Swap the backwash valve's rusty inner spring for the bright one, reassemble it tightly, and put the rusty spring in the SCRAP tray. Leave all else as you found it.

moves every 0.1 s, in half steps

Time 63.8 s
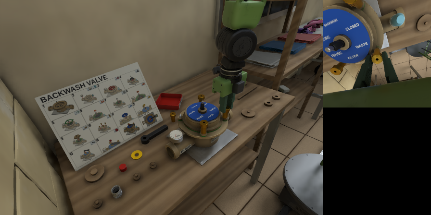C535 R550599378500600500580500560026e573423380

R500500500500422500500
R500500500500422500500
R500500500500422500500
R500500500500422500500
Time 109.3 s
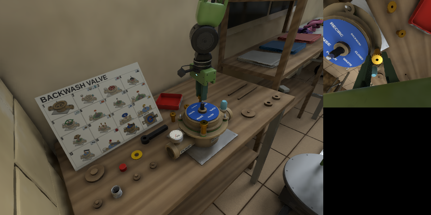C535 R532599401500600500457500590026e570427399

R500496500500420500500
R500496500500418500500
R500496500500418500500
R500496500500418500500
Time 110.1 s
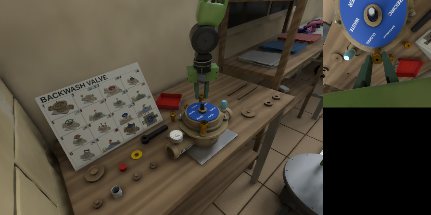C535 R532599401500600500401500488026e570427399

R500496500500418500500
R500496500500418500500
R500498500500418500500
R500500500500418500500
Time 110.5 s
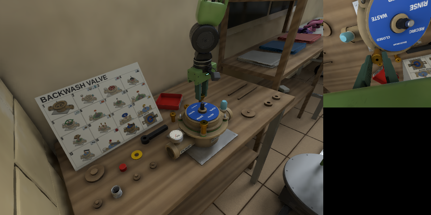C535 R532599401500600500426500433026e570426399

R500498500500420500500
R500498500500420500500
R500500500500428500500
R500500500500458500500
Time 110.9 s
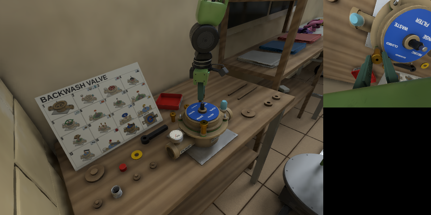C535 R532599401500600500472500404026e570426399

hold
hold
hold
R500488500
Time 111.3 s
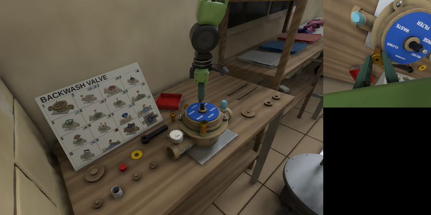C535 R532598401500600500474500403026e570426399

R500476500500504500500
R497462497500522500500
R487452491500544500500
R471452480500562500500
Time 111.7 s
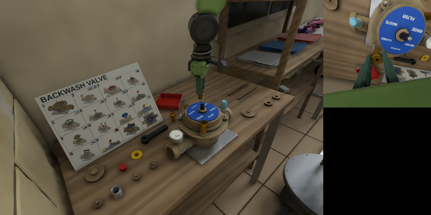C535 R530590400500600500452500412026e574421398

R458464471500572500500
R445482461500576500500
R435494455500576500500
R433506454500574500500
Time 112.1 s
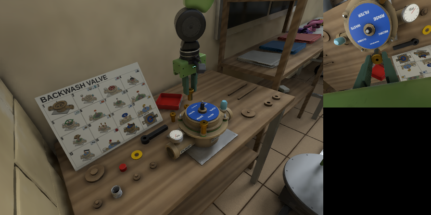C535 R517586391500600500412500452026e574421392

R433516454500572500500
R435524455500574500500
R435528455499574503500
R437534454499574503500
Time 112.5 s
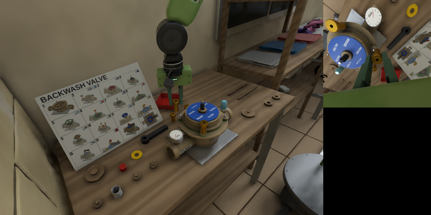C535 R503592381500600500400500505026e568431385

R436538457500576500500
R439544458500578500500
R441550459501578502500
R445554461501578502500
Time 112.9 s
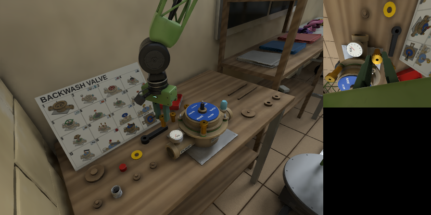C535 R490602372500600500420500560026e560445379

R446558463501576502500
R452564467498576501500
R459568473498578501500
R472566482501572502500
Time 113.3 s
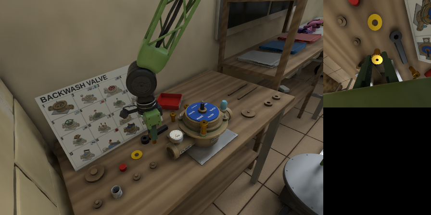C535 R480616365501600500466500594026e554462374

R483560488501560502500
R493546494500538500500
R499534498500516500500
R502518499
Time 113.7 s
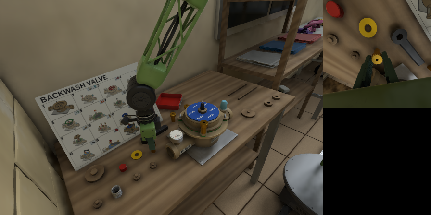C535 R479626364500600500489500599026e550472372

R500506500500500500510
hold
R500500500
hold
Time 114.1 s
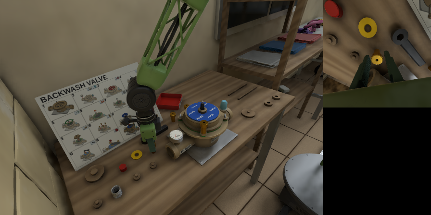C535 R479626364500600500489500599036e550473372

hold
hold
R500482500
R500464500500504500503
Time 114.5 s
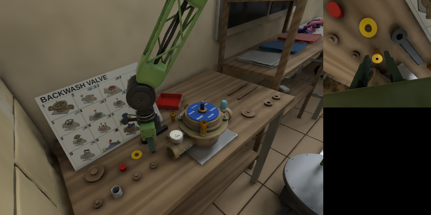C535 R478623364500600500489500599036e551471372

R504454500501524502500
R509454500500546500500
R517446499500564500500
R525444497500576500500
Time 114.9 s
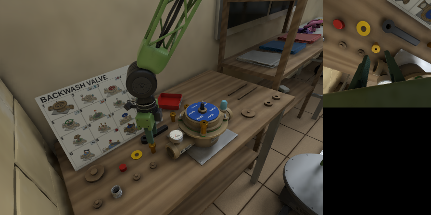C535 R481612364500600500527500596039e554462373

R535446495500580500500
R542452496500580500500
R547456496500580500500
R553460496499580498500
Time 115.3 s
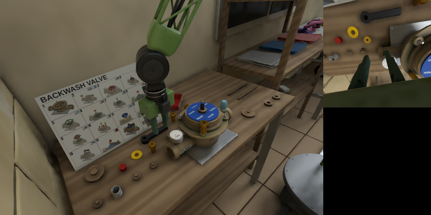C535 R491602363500600500577500563039e559448372

R555466495499580498500
R557470496500582500500
R559474495500582500500
R561476494500580500500
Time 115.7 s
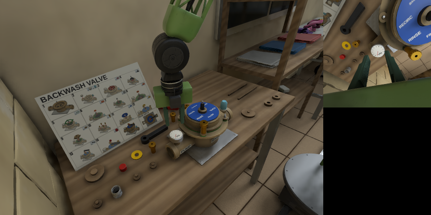C535 R503596362499600500600501507039e565437371

R559480495499578498500
R561484494499578498500
R559488495500578500500
R558492493502576499500
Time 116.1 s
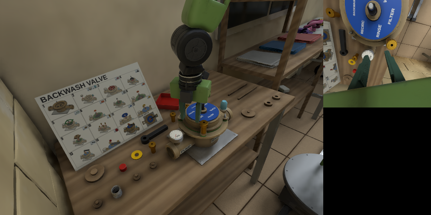C535 R517593361499600500587501450039e571428369

R552498494501578497500
R547506496499578498500
R534510498500572500500
R520514500500562500500
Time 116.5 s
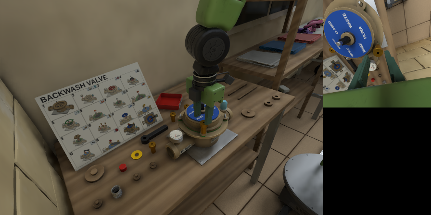C535 R526594360500600500547500412039e573425368

R509526500500538500500
R503536501500514500474
R501528497
R499510498
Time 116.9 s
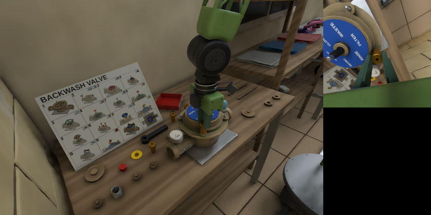C535 R526599360500600500536500407026e570429367

hold
hold
hold
hold
hold
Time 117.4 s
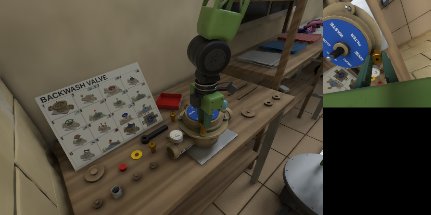C535 R526600360500600500536500407025e570429367

R500500500500466500500
R500500500500430500500
R500500500500418500500
R500500500500418500500
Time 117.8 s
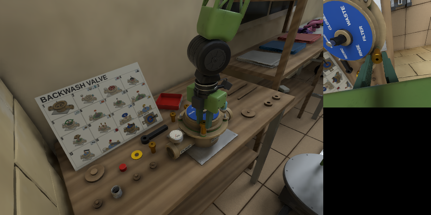C535 R526599360500600500571500429025e570429367

R500500500500418500500
R500500500500418500500
R500500500500418500500
R500500500500418500500
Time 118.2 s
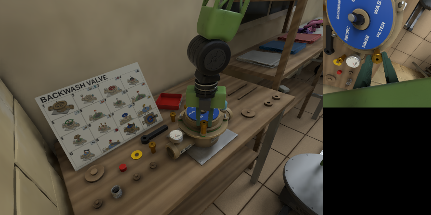C535 R526599360500600500599500484025e570429367

R500500500500418500500
R500500500500418500500
R500500500500420500500
R500500500500420500500
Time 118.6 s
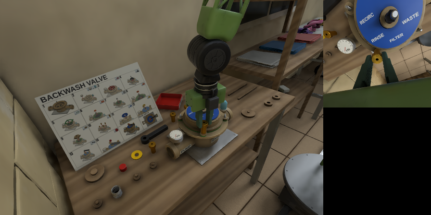C535 R526599360500600500590500544025e570429367

R500500500500418500500
R500500500500418500500
R500500500500418500500
R500500500500418500500
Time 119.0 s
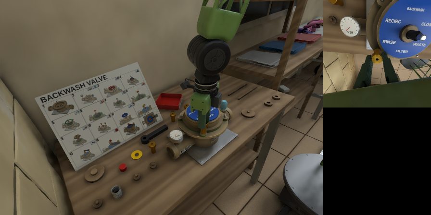C535 R526599360500600500548500588025e570429367

R500500500500418500500
R500500500500418500500
R500500500500418500500
R500500500500418500500
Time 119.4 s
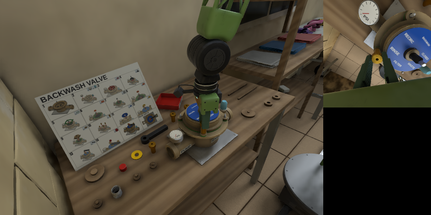C535 R526599360500600500488500599025e570429367

R500500500500418500500
R501500502500418500500
R501500502500418500500
R501500502500418500500
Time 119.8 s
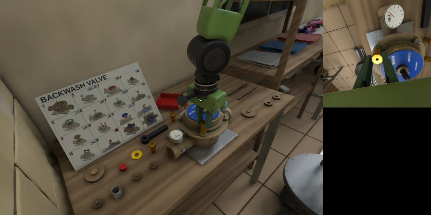C535 R526599360500600500432500573025e570429367

R500500500500418500500
R500500500500418500500
R501500502500418500500
R501500502500420500500
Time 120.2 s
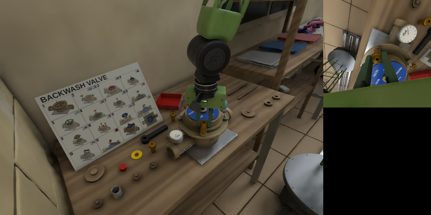C535 R526599360500600500402500520025e570429367

R501500502500420500500
R501500502500418500500
R501500502500418500500
R501500502500418500500
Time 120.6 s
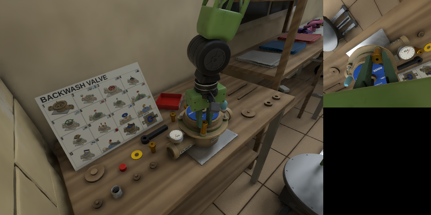C535 R526599360500600500408500460025e570429367

R500500500500418500500
R500502500500418500500
R499502503500418500500
R499502503500418500500
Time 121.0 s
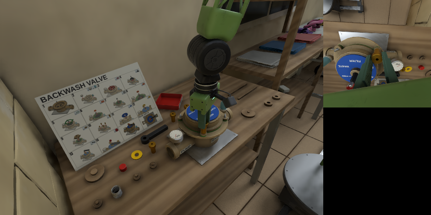C535 R526599360500600500449500414025e570429367

R498502501500418500500
R500502500500428500500
R500502500500460500500
hold
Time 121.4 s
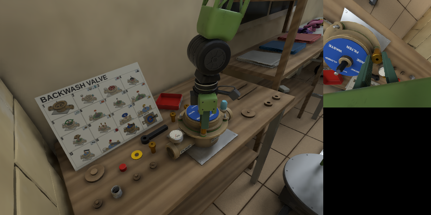C535 R526599360500600500495500400025e570429367

hold
R498502501500534500510
R498502501500570500509
R500502500500582500500
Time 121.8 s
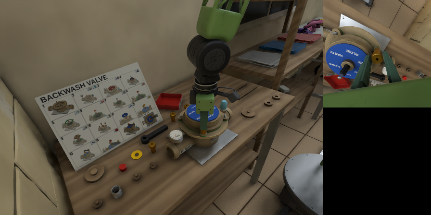C535 R526600360500600500471500404036e570430367

R500500500500582500500
R500498500500582500500
R500500500500582500500
R500500500500582500500
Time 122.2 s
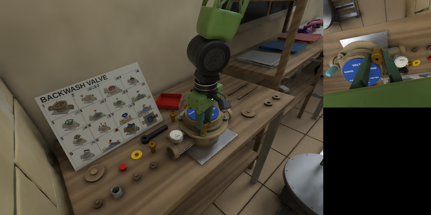C535 R526599360500600500421500439034e570429367

R500500500500582500500
R500500500500582500500
R500500500500582500500
R500500500500582500500
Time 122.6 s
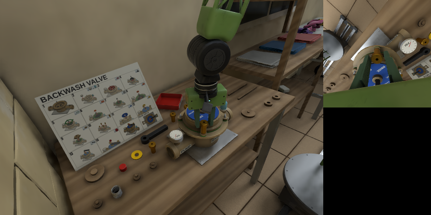C535 R526599360500600500400500497034e570429367

R500500500500582500500
R500500500500580500500
R500500500500580500500
R500500500500582500500
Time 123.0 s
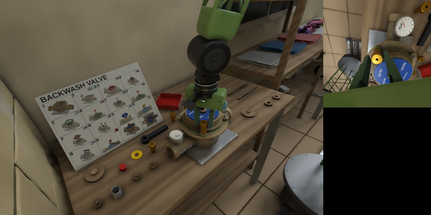C535 R526599360500600500417500555034e570429367

R500500500500582500500
R500500500500582500500
R500500500500582500500
R500500500500582500500
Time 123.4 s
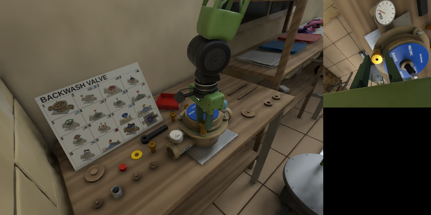C535 R526599360500600500465500594034e570429367

R500500500500582500500
R500500500500582500500
R500500500500580500500
R500500500500580500500
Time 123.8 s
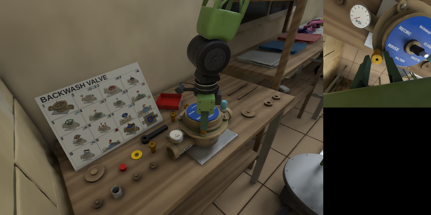C535 R526599360500600500526500597034e570429367

R500500500500582500500
R500500500500582500500
R500500500500582500500
R500500500500582500500
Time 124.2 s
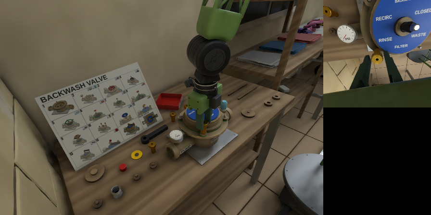C535 R526599360500600500577500564034e570429367

R500500500500582500500
R500500500500582500500
R500500500500582500500
R500500500500580500500
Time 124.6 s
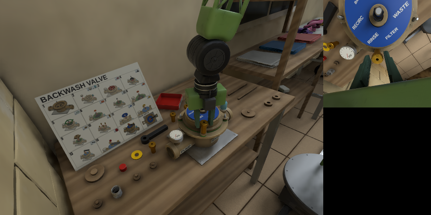C535 R526599360500600500600500507034e570429367

R500500500500580500487
R500500500500538500500
R500500500500472500500
R500500500500432500491
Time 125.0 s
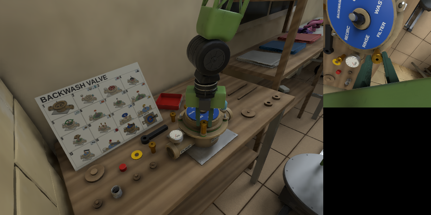C535 R526599360500600500599500484026e570430367

R500500500500420500500
R500500500500416500500
R500500500500416500500
R500500500500418500500
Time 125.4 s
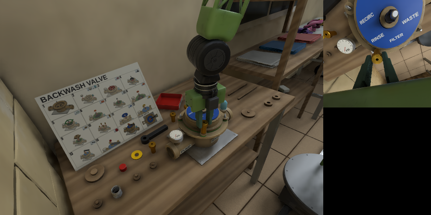C535 R526599360500600500590500544026e570429367

R500500500500420500500
R500500500500418500500
R500500500500418500500
R500500500500418500500
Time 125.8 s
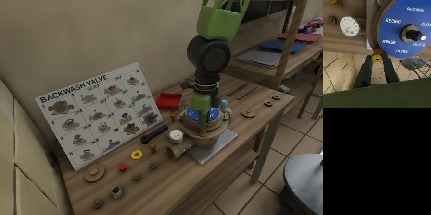C535 R526599360500600500548500588026e570429367

R500500500500418500500
R500500500500418500500
R500500500500418500500
R500500500500418500500
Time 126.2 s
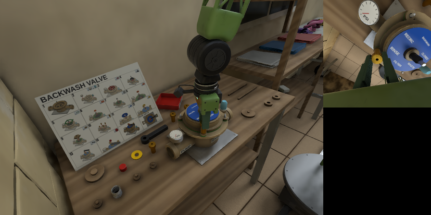C535 R526599360500600500488500599026e570429367

R500500500499418498500
R500500500499418498500
R500500500500418500500
R500500500498420501500
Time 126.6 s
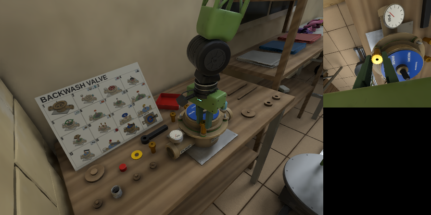C535 R526599360500600500432500573026e570429367

R500500500498420501500
R500500500500418500500
R501500502500418500500
R501500502500418500500
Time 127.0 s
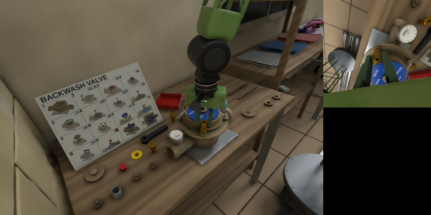C535 R526599360500600500402500521026e570429367

R500500500500418500500
R500500500500418500500
R500500500500418500500
R501500502500418500500
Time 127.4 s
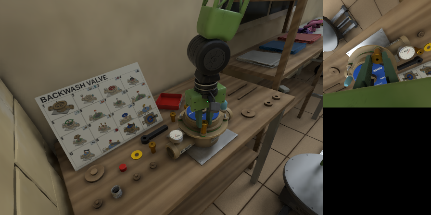C535 R526599360500600500408500460026e570429367

R501500502500418500500
R500500500500418500500
R500500500500418500500
R500500500500418500500
